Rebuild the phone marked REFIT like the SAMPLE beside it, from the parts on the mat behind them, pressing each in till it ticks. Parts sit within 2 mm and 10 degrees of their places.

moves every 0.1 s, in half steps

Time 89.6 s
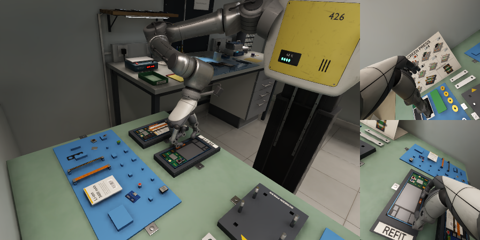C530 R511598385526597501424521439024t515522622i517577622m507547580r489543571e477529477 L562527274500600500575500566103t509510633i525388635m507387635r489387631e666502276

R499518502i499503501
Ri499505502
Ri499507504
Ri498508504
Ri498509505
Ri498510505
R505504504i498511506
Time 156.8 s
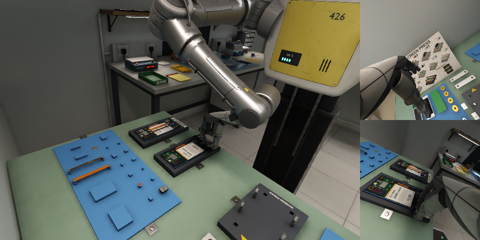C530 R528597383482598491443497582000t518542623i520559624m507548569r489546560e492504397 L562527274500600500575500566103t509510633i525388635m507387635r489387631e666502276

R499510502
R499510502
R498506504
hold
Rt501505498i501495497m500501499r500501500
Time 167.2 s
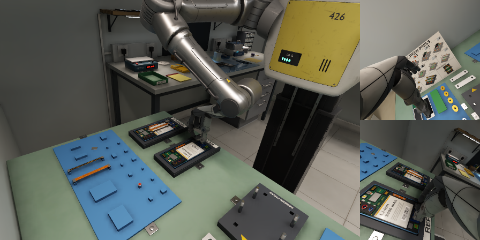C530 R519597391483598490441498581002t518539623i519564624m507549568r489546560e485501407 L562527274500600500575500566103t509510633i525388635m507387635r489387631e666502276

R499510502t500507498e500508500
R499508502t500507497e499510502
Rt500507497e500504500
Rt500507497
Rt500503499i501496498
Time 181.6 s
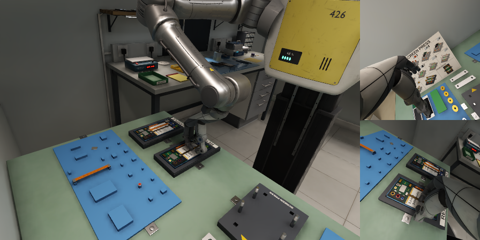C530 R517598374503596472439523576003t517537623i519565624m507547580r489543571e481499415 L562527274500600500575500566103t509510633i525388635m507387635r489387631e666501276

R498512506
R498516506i499501500
R498518506
Ri498505503
Ri498507505
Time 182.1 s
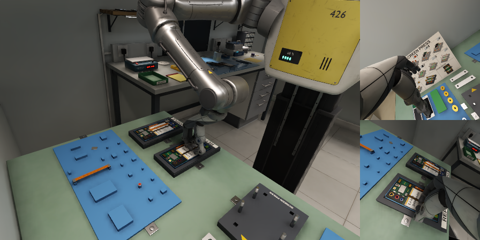C530 R516599375502596472439523576001t517537623i520560619m507547580r489543571e481500415 L562527274500600500575500566103t509510633i525388635m507387635r489387631e666501276

R502510501i498508506
Ri497510507
Ri497511507
R501514503i497512508
R501518503i497513508
Ri497514508
Ri496516509
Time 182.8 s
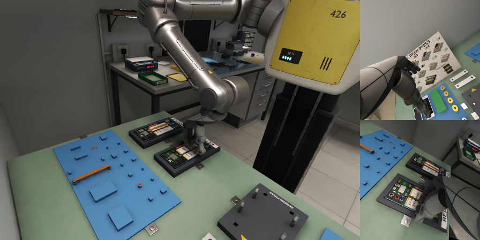C530 R516599375502596473439523576000t517537623i520559620m507547580r489543571e481500415 L562527274500600500575500566103t509510633i525388635m507387635r489387631e666501276

Ri496517509
Ri496519510
Ri496520510
R501522503
R499526502i495521509
hold
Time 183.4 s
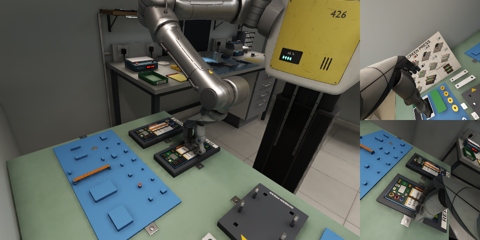C530 R516599375502596473439523576000t517537623i520559620m507547580r489543571e481500415 L562527274500600500575500566103t509510633i525388635m507387635r489387631e666501276

Ri495523510
Ri495524510
Ri495525510
R501522503
R502512501i495526510
R503502499i495527510
R502502501
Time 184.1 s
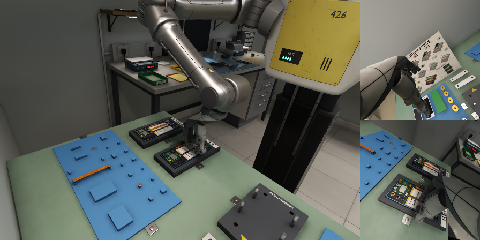C530 R517598374502596473439523576003t517537623i518565624m507547580r489543571e481500415 L562527274500600500575500566103t509510633i525388635m507387635r489387631e666501276

R500510506i495524506
R496522509498500499500i496522505
R495532511
R496532509
hold
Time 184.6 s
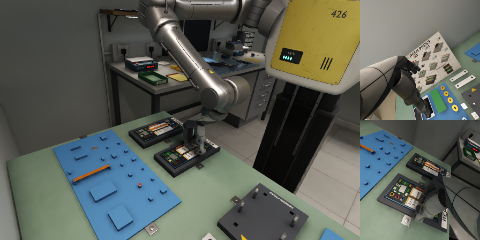C530 R516599375501596472439523576002t517537623i519562620m507547580r489543571e481500415 L562527274500600500575500566103t509510633i525388635m507387635r489387631e666501276

hold
hold
R501512503i495526510
R502498501
R502488501i495525508
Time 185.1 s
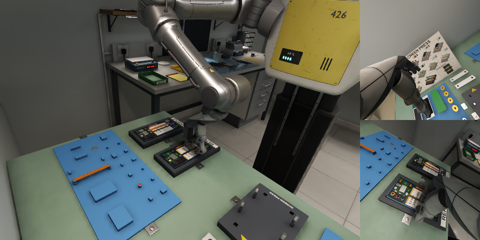C530 R517598374502596472439523576005t517537623i518567625m507547580r489543571e481500415 L562527274500600500575500566103t509510633i525388635m507387635r489387631e666501276

R497484503i496524506
R476484496503502503500i497517503
R450488485506502507500i498508501e501482498
R422490474508504508500i501494499e498482504
R405492469508504508500i503482496e498484506
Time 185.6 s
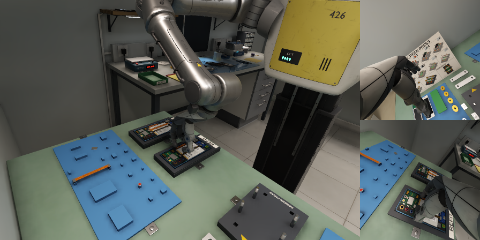C530 R504594370497597477440517578012t517537623i516582629m507547580r489543571e480495416 L562527274500600500575500566103t509510633i525388635m507387635r489387631e666501276

R395494467507504509500i503481495
R392496468507502509500
R392498468507502509500i501494498
R393500466506504511500
R399502466508504512500
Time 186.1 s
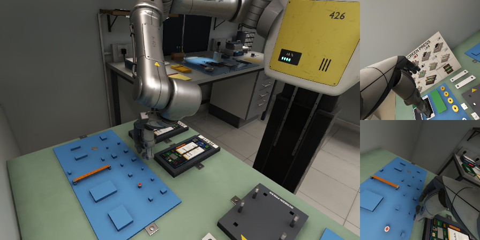C530 R475594360489598485441506581004t517536623i519566624m507547580r489543571e481494415 L562527274500600500575500566103t509510633i525388635m507387635r489387631e666501276

R406504471509502510500
R425506477507502509500
R446506484505502509500
R467504491503502508500
R483502495
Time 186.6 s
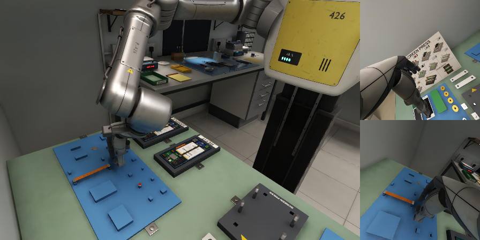C530 R459595355483598491443498582004t517536623i519566624m507547580r489543571e484499410 L562527274500600500575500566103t509510633i525388635m507387635r489387631e666501276

R494502500
hold
hold
R501498503
R499500502
R485510500
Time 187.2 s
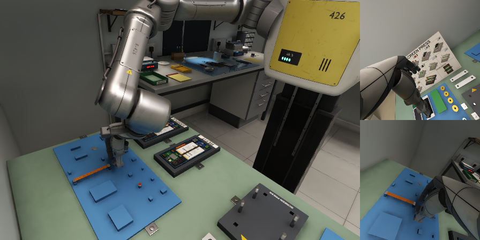C530 R458596355483598491443498582004t517536623i519566624m507547580r489543571e484499409 L562527274500600500575500566103t509510633i525388635m507387635r489387631e666501276

R474520500
R480520502
R492514503
R501508503
hold
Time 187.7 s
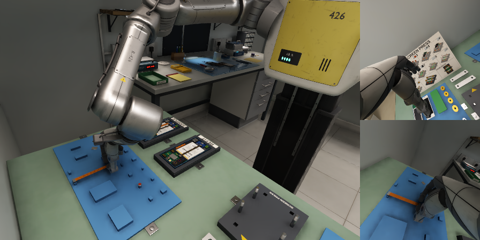C530 R455600355483598491443498582004t517536623i519566624m507547580r489543571e485503408 L562527274500600500575500566103t509510633i525388635m507387635r489387631e666501276

R501500503
hold
Rt501505500i500496500
Rt501506500i500495500
Rt501506500i501494500
Rt501506500i501494500
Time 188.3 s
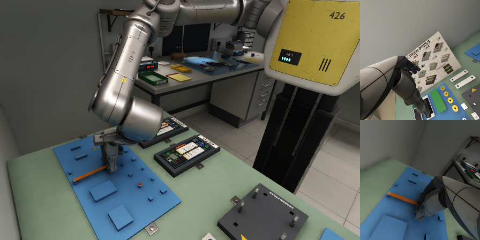C530 R455600355483598491443498582000t518541623i519562625m507547580r489543571e485503408 L562527274500600500575500566103t509510633i525388635m507387635r489387631e666501276

Rt500503498i500497498
Rt501506497i501494496m500500498r500500498
Rt501508496i501492495m500500496r500500497
Rt501508497r500500497
Rt501508497m500500497r500500497
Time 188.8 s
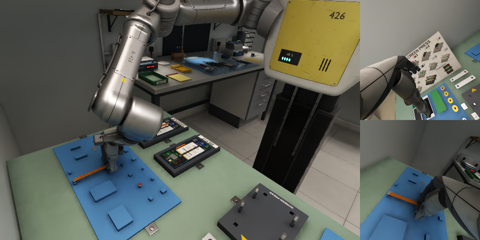C530 R455600355483598491443498582000t518541623i519562625m507547576r489543568e485503408 L562527274500600500575500566103t509510633i525388635m507387635r489387631e666501276

Rt501508497m500500497r500500497
hold
Rt501508497m500500497r500501497
hold
R501496503t501508497m500500497r500501497
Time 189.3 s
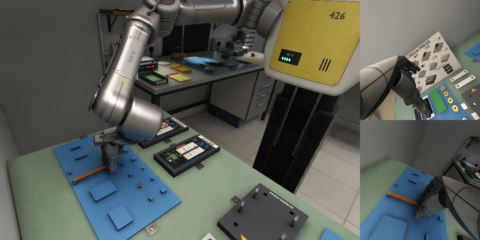C530 R455600355483598491443498582000t518541623i519562625m507547572r489544564e485503408 L562527274500600500575500566103t509510633i525388635m507387635r489387631e666501276

R501488503
R512482507t501508497m500500497r500501498
R532478518
R555476529
R574478540502502501500t501508497m500501498r499501499
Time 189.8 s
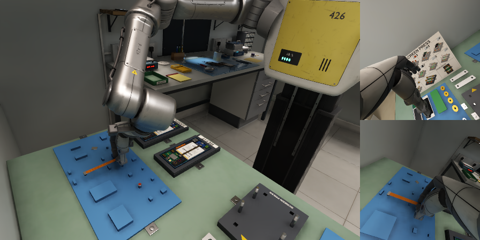C530 R463595359482598490443498582000t518541623i519562625m507547569r489545561e483498411 L562527274500600500575500566103t509510633i525388635m507387635r489387631e666501276

R585484544
R589488546
R593494548501500498500
R593496548
R593498548
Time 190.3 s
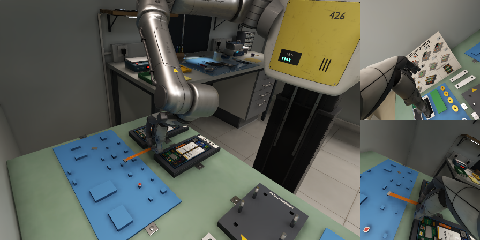C530 R487593370482598490443497582000t518541623i519562625m507548567r488546560e482494413 L562527274500600500575500566103t509510633i525388635m507387635r489387631e666501276

R593500548
R593502548
R593504548e513516475
R592506545e517518470
R584508542
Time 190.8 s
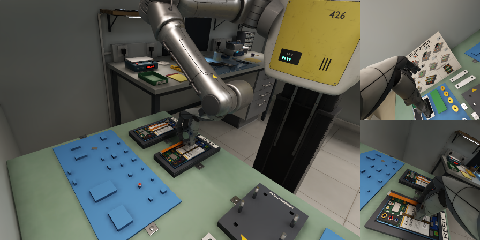C530 R511594382482598490443497582000t518541623i519562625m507548567r488546560e484497408 L562527274500600500575500566103t509510633i525388635m507387635r489387631e666501276

R570510536
R549508527
R530506517
R519504512
R510502506
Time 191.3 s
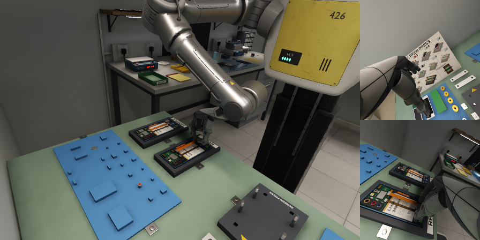C530 R521596387482598491443497582000t518541623i519562625m507548567r488546560e487502404 L562527274500600500575500566103t509510633i525388635m507387635r489387631e666501276

hold
hold
hold
R499502502501500498500
R499504502
R499508502501500498500
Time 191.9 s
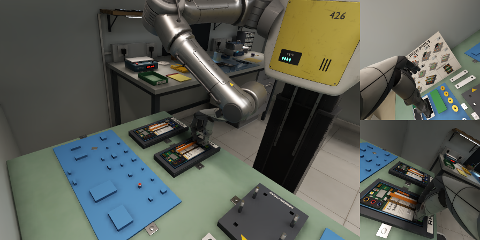C530 R521597386483598492443497582000t518541623i519562625m507548567r488546560e487502404 L562527274500600500575500566103t509510633i525388635m507387635r489387631e666501276

R501508503
R501506503
R501504503
hold
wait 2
Rt501504498i501496498
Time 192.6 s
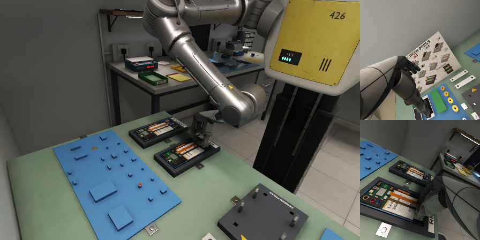C530 R521599386484598492443497582000t518541623i519562625m507548567r488546560e487504404 L562527274500600500575500566103t509510633i525388635m507387635r489387631e666501276

Rt500499500i500499500
Ri500501500
Rt500499500
Rt500498500i500502500m500500501r500500501
Rt499495500i499504500m500499506r500498505
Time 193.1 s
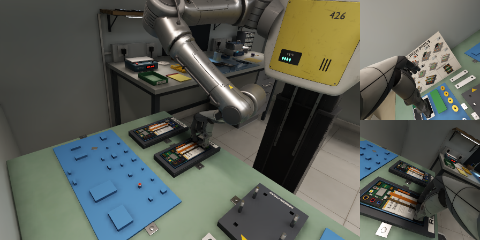C530 R521599386484598492443497582000t518540623i519563625m507548567r488546561e487504404 L562527274500600500575500566103t509510633i525388635m507387635r489387631e666501276

Ri500502499m500498508r501499506
Rt500498499m500498508r501499506
Rm500500506r500499505
Rm500501504r500499504
Rm500500502r500499503
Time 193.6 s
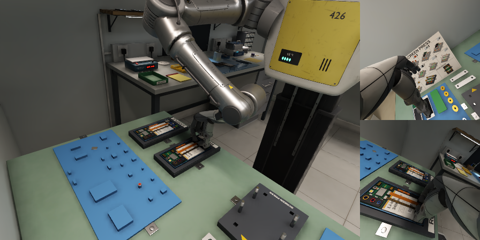C530 R521599386484598492443497582004t517536622i519566624m507547578r489544569e487504404 L562527274500600500575500566103t509510633i525388635m507387635r489387631e666501276

Rm500500502
hold
hold
R499494502
R498490499498500499500
R486492486490496492500
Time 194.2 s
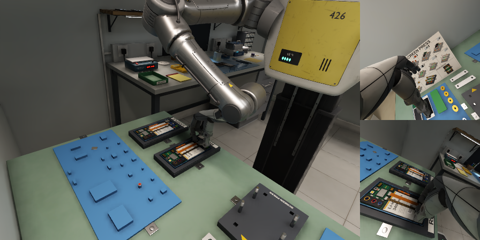C530 R521597386484598491443499582004t517536622i519566624m507546580r489543571e487503404 L562527274500600500575500566103t509510633i525388635m507387635r489387631e666501276

R476496470482492482500
R469498461477490477500
R471498462476490479500
R481500477484494487500
R493504495
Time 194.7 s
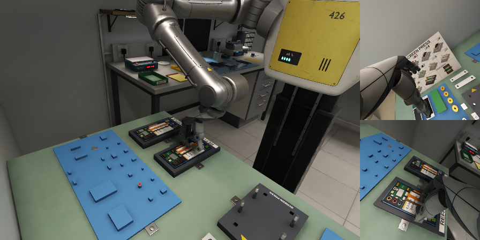C530 R515598377501597475439521576004t517536622i519566624m507546580r489543571e480498416 L562527274500600500575500566103t509510633i525388635m507387635r489387631e666501276

R498508504
R498512506
R498516506
R498518504i499502502
hold
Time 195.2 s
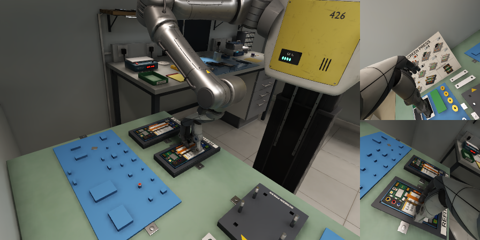C530 R514599377500597474439520576001t517536622i520561620m507546580r489543571e480500417 L562527274500600500575500566103t509510633i525388635m507387635r489387631e666501276

Ri498506505
Ri498507506
R502512501i498508506
R502510501i498509506
R503504499i498510507
R503496497i497511507
R503488499i497511506
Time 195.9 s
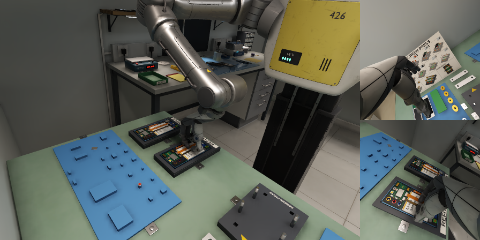C530 R514598377500597475439520576003t517536622i519564624m507546580r489543571e480499416 L562527274500600500575500566103t509510633i525388635m507387635r489387631e666502276

R499482497t500499500i498511504
R485480483503496503500
R467482465505492509500i500500499
R449488446507490509500i501494497
R437492433509490510500i501493496
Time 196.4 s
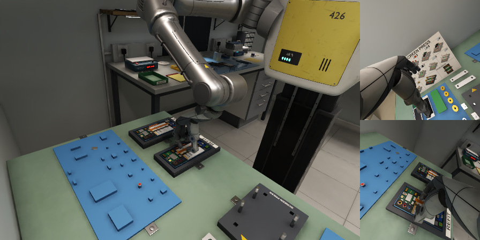C530 R508594369498598478434515574008t517535622i517571626m507547580r489543571e482495413 L562527274500600500575500566103t509510633i525388635m507387635r489387631e666501276

R431494428508490512500
R429498427506490511500
R430500429505490513500i500499500
R436502434505490513500
R451504447506490511500
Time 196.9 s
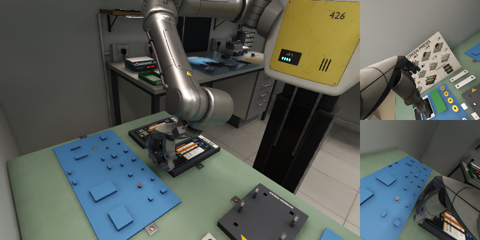C530 R489594350490598485427503568005t517535622i518567624m507547580r489543571e487496404 L562527274500600500575500566103t509510633i525388635m507387635r489387631e666501276

R465506464504490510500
R479504478
R488502488500496504500
hold
hold
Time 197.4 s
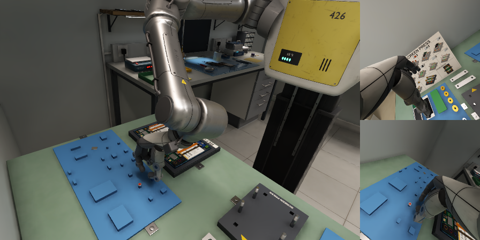C530 R484596344486598488424497564005t517535622i518567624m507547580r489543571e490497399 L562527274500600500575500566103t509510633i525388635m507387635r489387631e666501276

hold
R484510482499500502500
R470522468
R478522476
R490514492
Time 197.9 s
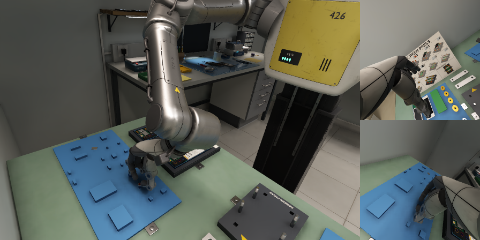C530 R480599339485598488424496564005t517535622i518567624m507547580r489543571e493501397 L562527274500600500575500566103t509510633i525388635m507387635r489387631e666501276

R499508502
R500504504
hold
hold
Rt500501501i500498500
Rt501504501i501495500
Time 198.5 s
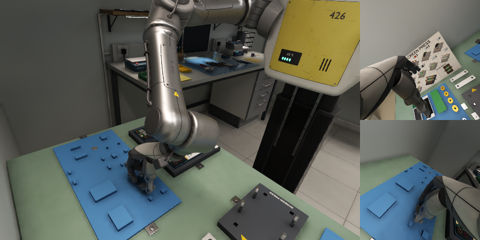C530 R479601339485598487424496564005t517535622i518567624m507547580r489543571e493502397 L562527274500600500575500566103t509510633i525388635m507387635r489387631e666501276

R501498503t501505500i501495500
Rt501506500i501494500
Rt501506500i500494500
Rt501505500i500494500
Rt500502499i500498499
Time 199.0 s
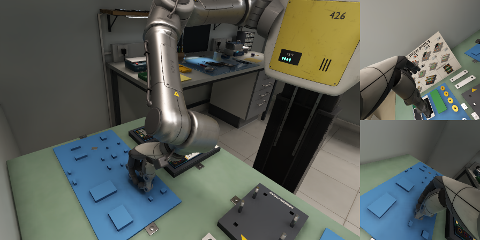C530 R479600339485598487424496564000t518541623i519560625m507546580r489543571e493502397 L562527274500600500575500566103t509510633i525388635m507387635r489387631e666501276

Rt500505497i501495496m500501499r500500499
Rt501507496i502493495m500500496r500500497
Rt501507497
Rm500500497r500500497
Rt501507498m500500497r500500497
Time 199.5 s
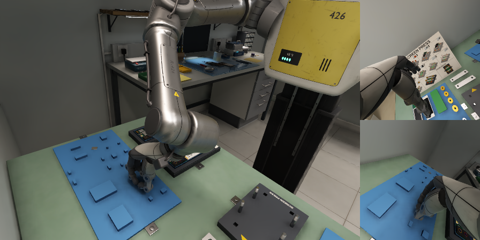C530 R479601339485598487424497564000t518541623i520560624m507547576r489543568e493502397 L562527274500600500575500566103t509510633i525388635m507387635r489387631e666501276

R501492503m500500497r500500497
R504484506
R518476518498504499500t501507497m500500497r500501497
R535474534500508500500
R553476548500510500500i500494497m500500497r500501497
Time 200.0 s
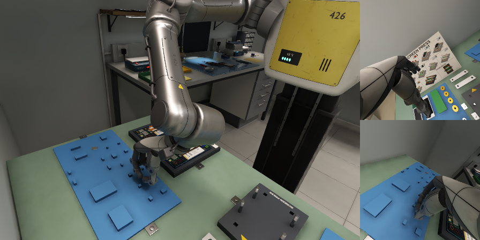C530 R483597342485598487425497567000t518541623i520560624m507547572r489544563e491499398 L562527274500600500575500566103t509510633i525388635m507387635r489387631e666501276

R566480560500510500500
R574486566500512500500t501507497m500501497r500501498
R577490569503512499500
R578494572503510499500
R578500572501510498500t501507497m500501499r500501499e502506496
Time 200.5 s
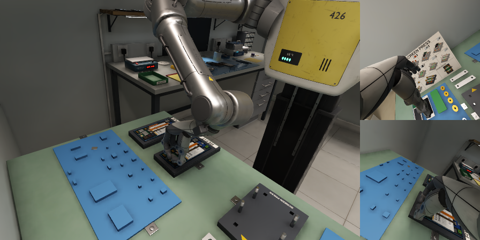C530 R502593359483598488432497573000t518541623i519561624m507548568r489545561e489496401 L562527274500600500575500566103t509510633i525388635m507387635r489387631e666501276

R579504570501512498500
R577506569503512499500
R573508565503510499500
R566512560500510500500
R551512545500510500500
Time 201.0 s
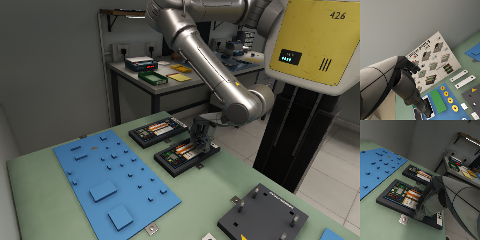C530 R521595376482598489439497579000t518541623i519561624m507549567r489546560e491501399 L562527274500600500575500566103t509510633i525388635m507387635r489387631e666501276

R533512531503510499500
R518508518
R512504512501504498500
hold
hold
